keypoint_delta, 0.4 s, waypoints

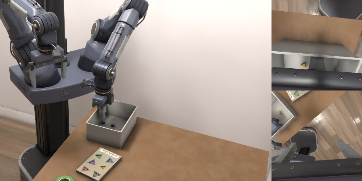R -274 787 1314, 0 100 0, -80 0 -60, 110. L -79 1022 1427, 0 100 0, 33 0 94, 0. Camera 1077, 3 53 85, 100 -6 0

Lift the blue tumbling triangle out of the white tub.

R501500500499500500499500500 L502532513501500501501500501
